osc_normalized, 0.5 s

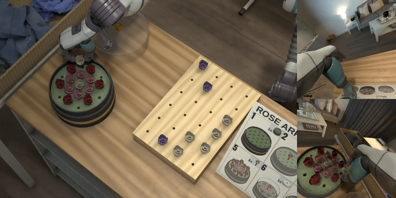R 521 -829 143, 0 0 -100, 31 -95 0, 14, tips 22 35 153, 23 83 154, 9 55 79. L 831 -53 295, 0 0 -100, -100 0 0, 119, tips 21 13 152, 30 -130 154, 6 -130 154. Camera 1223 -335 1441, -43 -16 -89, -30 95 -3

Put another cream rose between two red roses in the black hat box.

[-0.001, 0.002, -0.018, 0.000, 0.000, 0.000, 1.00, -0.006, -0.046, 0.013, -0.007, 0.043, 0.012, 0.000, 0.006, 0.001, 0.000, 0.000, 0.000, 0.000, 0.000, 0.000, -1.00, 0.000, 0.000, 0.000, 0.000, 0.000, 0.000, 0.000, 0.000, 0.000]
